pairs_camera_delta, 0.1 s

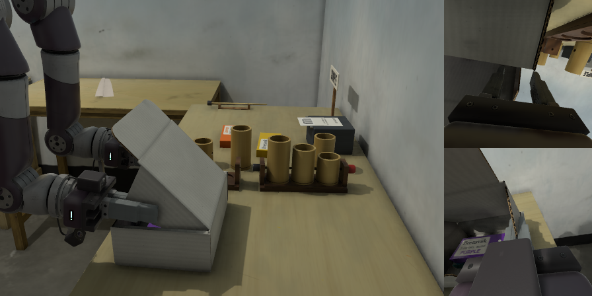R -112 99 653, 99 16 -5, -10 36 -93, 6. L -106 18 848, 98 18 -6, 12 -36 92, 52. Base. Camera 1232, 0 -93 -37

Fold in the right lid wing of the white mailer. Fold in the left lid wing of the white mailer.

R: position x=-1 y=+2 z=+0 rotation rx=+0.0 ry=-0.3 rz=+0.6 grip=-6 | L: position x=-27 y=-15 z=+6 rotation rx=+3.0 ry=-0.5 rz=-0.1 grip=+4
